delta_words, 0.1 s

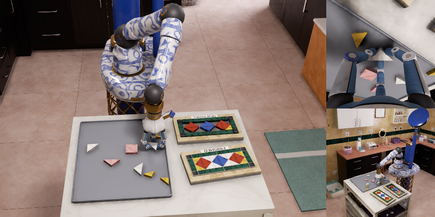R -23 1157 1265, 0 100 0, 11 0 -99, 25, tips 0 -20 147, 18 10 146, -18 10 146. Base. Camera 2001, 1 61 79, 100 -1 0

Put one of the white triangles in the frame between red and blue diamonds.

R right 5 up 12 away 2 ccw 1 close 15t500503499i497499499m503498499 B500500500
